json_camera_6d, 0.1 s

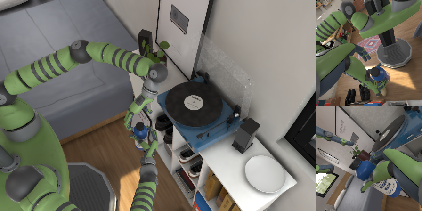R -97 131 1238, -62 -55 56, 78 -51 36, 62, tips 15 4 147, 22 80 145, 5 82 145. L -78 58 1153, 6 58 81, 74 -57 36, 100, tips 15 16 144, 23 -99 144, 6 -99 144. Camera 1158, -3 -61 -79
{"right": {"position": [-0.097, 0.131, 1.238], "rotation": [-0.082, -0.662, -0.745, 0.781, -0.507, 0.365], "gripper": 0.062, "thumb": [0.015, 0.004, 0.147], "index": [0.022, 0.080, 0.145], "middle": [0.005, 0.082, 0.145]}, "left": {"position": [-0.078, 0.058, 1.153], "rotation": [-0.669, -0.583, 0.461, 0.741, -0.570, 0.355], "gripper": 0.100, "thumb": [0.015, 0.016, 0.144], "index": [0.023, -0.099, 0.144], "middle": [0.006, -0.099, 0.144]}}

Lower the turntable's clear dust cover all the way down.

{"right": {"position": [-0.087, 0.138, 1.227], "rotation": [-0.076, -0.664, -0.744, 0.817, -0.469, 0.335], "gripper": 0.046, "thumb": [0.017, 0.028, 0.149], "index": [0.021, 0.058, 0.140], "middle": [0.006, 0.070, 0.142]}, "left": {"position": [-0.056, 0.014, 1.136], "rotation": [-0.800, -0.416, 0.432, 0.592, -0.662, 0.460], "gripper": 0.104, "thumb": [0.015, 0.019, 0.143], "index": [0.023, -0.099, 0.144], "middle": [0.006, -0.099, 0.144]}}
